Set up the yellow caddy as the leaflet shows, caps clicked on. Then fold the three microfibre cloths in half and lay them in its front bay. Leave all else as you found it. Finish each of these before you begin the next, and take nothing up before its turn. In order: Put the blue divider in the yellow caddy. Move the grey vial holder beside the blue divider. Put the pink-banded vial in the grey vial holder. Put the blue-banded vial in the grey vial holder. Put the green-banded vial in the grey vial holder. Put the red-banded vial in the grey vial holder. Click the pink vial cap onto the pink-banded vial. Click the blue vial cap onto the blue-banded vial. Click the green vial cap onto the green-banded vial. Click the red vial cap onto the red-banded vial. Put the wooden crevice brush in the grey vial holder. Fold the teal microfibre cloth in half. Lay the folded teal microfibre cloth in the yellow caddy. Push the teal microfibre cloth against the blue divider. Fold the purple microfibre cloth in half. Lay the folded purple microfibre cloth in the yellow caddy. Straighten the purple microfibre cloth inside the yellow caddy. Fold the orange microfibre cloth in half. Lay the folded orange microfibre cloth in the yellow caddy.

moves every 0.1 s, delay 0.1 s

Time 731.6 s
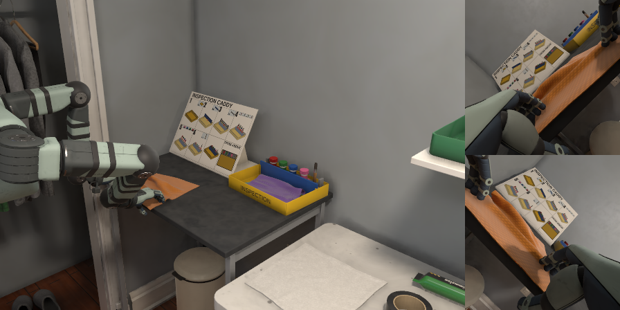C523 R428692594526587542563452561058t513505605i517578607m504574604r490577602e440617517 L397693624542588524437547438061t513498604i518424605m504424605r490424602e370593602

R502498501500500500500m500499501 L501496501t500499500i500501500r500503500
R500496499t500505500i500496499m500496501r500495500 L499494499t500490500i500506500m500502500r500505500
R499495498r500495500 L498493498t500499500i500501500m500501500r500501500
R498493497t500504500i500495500m500497500 L497494497t500497500i500504500m500504500r500503500
R497493497501500500500t500504500i500496500m500495500r500495500 L497494497501500499500t500497500i500505500m500505500r500505500
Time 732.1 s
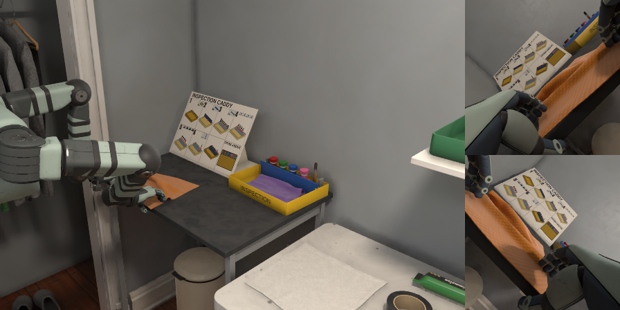C523 R429690594526587542563452561051t513508605i517573605m504571605r490571602e441616517 L398691624542587524437547438051t513492605i518428605m504427605r490428602e370591602

R497494497t500504500i500496500 L498494497t500496500i500505500r500505500
R498495498500500499500t500502500i500499500m500499500r500496500 L498495498t500498500i500501500m500501500r500504500
R498495498500500499500t500512498i500493499m500497499r500495500 L498495498t501488498i500507499m500504499r500505500
R497494497t500501500i500498500m500497500r500498500 L498494497t500499500i500503500m500502500r500502500
R498494497t500503500i500495500m500495500r500496500 L498494497t500497500i500505500m500505500r500504500
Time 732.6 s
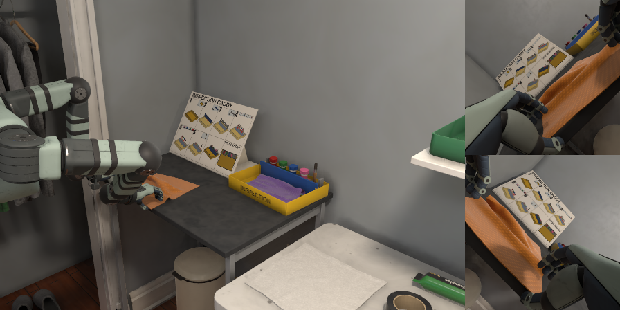C523 R428687593526587542563451561037t513516604i517566605m504566605r490565602e442614516 L397688623543587525437548439037t513484604i518435605m504433605r490435602e370589602

R499496499t500502500i500495500m500496500r500495500 Lt499498500i500504500m500504500r500505500
R500498500t500503500i500494500m500495500r500495500 L500498500i500505500m500506500r500505500
R501499501t500504500i500495500m500495500r500495500 L501499501t500496500i500504500m500505500r500505500
Ri500496500m500495500r500496500 L501499501t500497500i500504500m500505500r500504500
R500500500t500503500i500496500m500496500 Lt500497500i500504500m500505500r500503500
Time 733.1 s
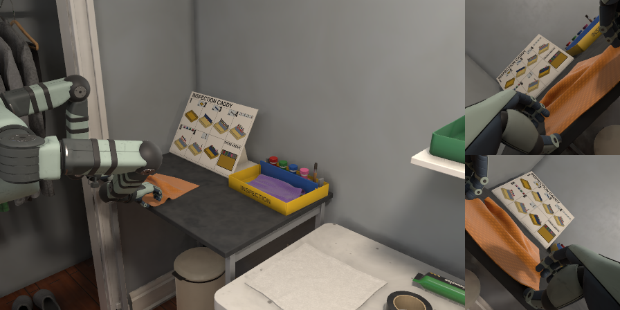C523 R428686593527587543563451561028t513519604i517559605m504559605r490558602e442613516 L397687623543587525437548439028t513481604i518441605m504440605r490441602e370587601

Rt500503500 Lt500497500
Rr500498500 L500500499t500494499i500503499m500501499
Rt500511498i500494499m500497499r500495500 Lt501485496i500508498m500504499
Rt501519494i500489497m500494498r500495500 Lt500500501i500499500m500501500
Rt501519494i500489497m500494498r500495500 Lt500498500i500501500
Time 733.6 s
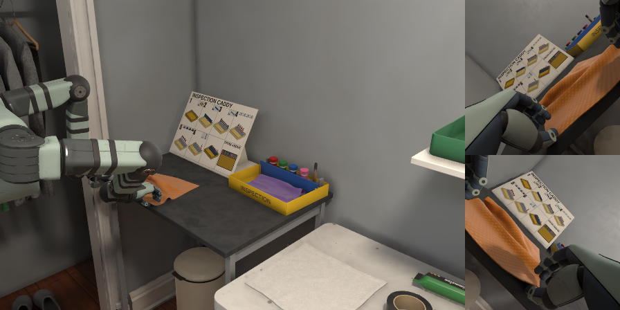C523 R428686593526587542563451561017t513524604i517553605m504555605r490554602e442613516 L397687623543587525437548439011t513471602i518449604m504445604r490444602e370587601

Rt500498501i500504501m499502501r500503500 Lt499507502i500496501m500499501
Lt500504501
Rt500495501
hold
R500500499
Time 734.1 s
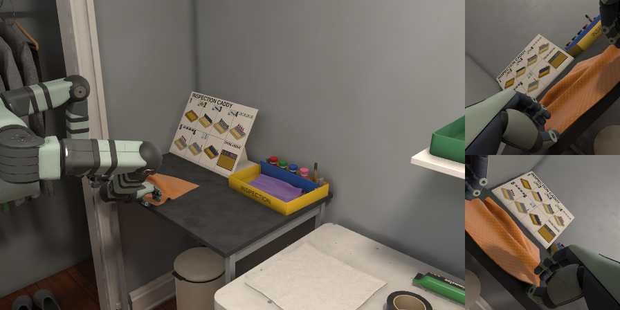C523 R428686593526587542563451561019t513523604i517555605m503555605r490555602e442613516 L397687623543587525437548439019t513477605i518445605m504445605r490444602e370587602

R500500499i500501500
Rt499498501
R500500500
hold
Rt499499500
hold
Rt499497500i500502500m500503500r500503500 Lt500503500i500497501m500497500r500498500
R500500499 L499499499
Rt499495500i500503500m500503500r500503500 Lt500504500i500497500r500498500
R499500498t499492500i500505500m500505500r500505500 L499499499t500505500i500495500m500495500r500495500
R498499498t499494500i500503500m500502500r500502500 L498498499t500502500i500498500m500498500r500498500
